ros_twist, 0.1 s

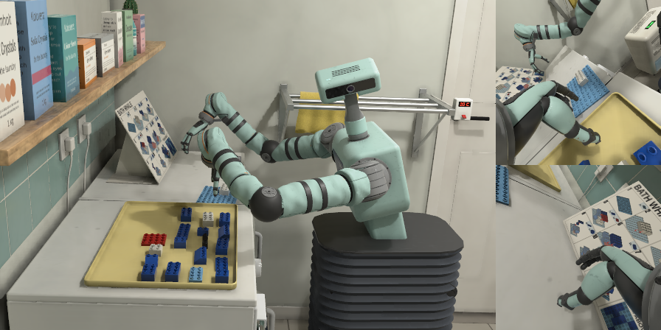R 639 -414 927, -1 0 -100, 86 51 0, 64, tips 13 1 104, 18 78 105, 3 78 105. L 544 30 930, 1 0 -100, 0 100 0, 47, tips 13 2 105, 13 -80 105, 5 -36 62. Base. Camera 497 1696 1527, -3 -95 -30, -100 2 4

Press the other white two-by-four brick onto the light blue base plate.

right_twist: {linear: {x: 0.000, y: 0.000, z: 0.000}, angular: {x: 0.00, y: 0.00, z: 0.00}}
right_gripper: {position: 0.064}
right_thumb: {thumb_x: 0.000, thumb_y: 0.000, thumb_z: 0.000}
right_index: {index_x: 0.000, index_y: 0.000, index_z: 0.000}
right_middle: {middle_x: 0.000, middle_y: 0.000, middle_z: 0.000}
left_twist: {linear: {x: 0.053, y: 0.261, z: -0.038}, angular: {x: -0.02, y: 0.06, z: 0.14}}
left_gripper: {position: 0.047}
left_thumb: {thumb_x: 0.000, thumb_y: 0.000, thumb_z: 0.000}
left_index: {index_x: 0.000, index_y: 0.000, index_z: 0.000}
left_middle: {middle_x: 0.000, middle_y: 0.000, middle_z: 0.000}
cmd_vel: {linear: {x: 0.000, y: 0.000}, angular: {z: 0.00}}
